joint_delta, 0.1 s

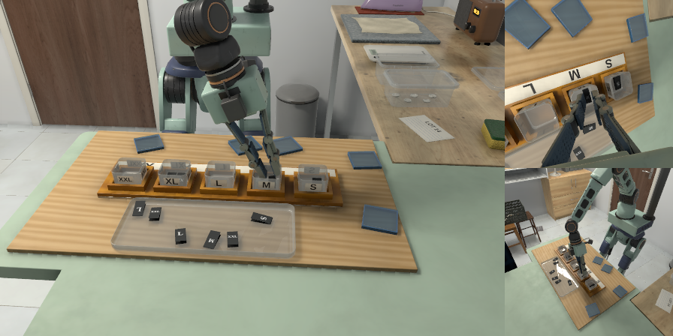R joints -16 44 -15 102 50 43 -30, 536 148 66, 3 37 -93, 7 93 37, 17. Torso joints 395. Base. Camera 1174 122 492, -83 0 -56, 0 100 0

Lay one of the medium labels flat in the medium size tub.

R501501500498499503500502 B500500500
